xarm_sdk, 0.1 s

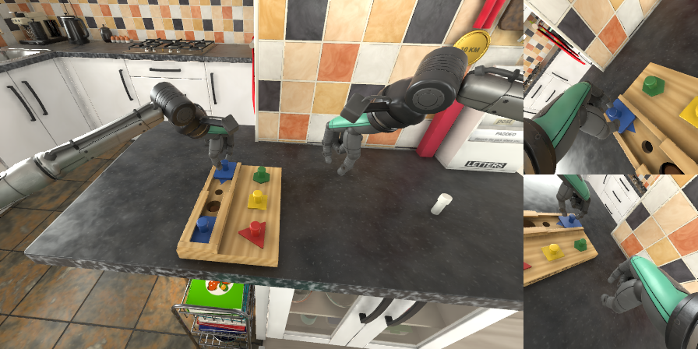R 495 -197 139, 0 0 -100, 95 32 0, 15, tips 15 26 124, 15 68 125, 6 43 74, -10 40 66, -21 39 60. L 614 48 71, 3 0 -100, -88 48 -2, 15, tips 15 -26 124, 15 -68 125, 6 -44 71, -10 -40 63, -22 -40 56. Base. Camera 141 -8 414, 77 -7 -64, -9 -100 1
right.set_servo_cartesian([494.7, -197.1, 138.8, 179.7, 0.0, 108.5])
right.set_gripper_position(132)
right.move_thumb(14.6, 25.8, 124.0)
right.move_index(15.0, 67.9, 125.1)
right.move_middle(6.3, 43.5, 74.3)
right.move_ring(-9.7, 40.1, 66.3)
right.move_little(-20.9, 38.7, 59.9)
left.set_servo_cartesian([614.4, 48.2, 70.7, -178.6, 0.9, -118.6])
left.set_gripper_position(129)
left.move_thumb(15.0, -26.4, 123.7)
left.move_index(15.3, -68.3, 125.1)
left.move_middle(6.5, -43.6, 70.6)
left.move_ring(-9.7, -40.4, 63.1)
left.move_little(-21.8, -39.8, 56.0)
base.move(0.0, 0.0, 0.0)

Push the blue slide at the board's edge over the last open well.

right.set_servo_cartesian([494.4, -196.8, 139.1, 179.7, 0.0, 108.5])
right.set_gripper_position(134)
right.move_thumb(14.8, 26.4, 124.0)
right.move_index(15.2, 67.5, 125.6)
right.move_middle(6.2, 43.6, 74.6)
right.move_ring(-9.8, 40.1, 66.4)
right.move_little(-20.6, 38.8, 59.9)
left.set_servo_cartesian([579.2, 57.8, 70.4, -178.7, 0.8, -118.6])
left.set_gripper_position(131)
left.move_thumb(15.1, -26.0, 123.8)
left.move_index(15.7, -67.3, 124.9)
left.move_middle(6.5, -43.7, 72.3)
left.move_ring(-9.7, -40.4, 64.9)
left.move_little(-21.7, -40.2, 57.5)
base.move(0.1, 0.0, 0.0)
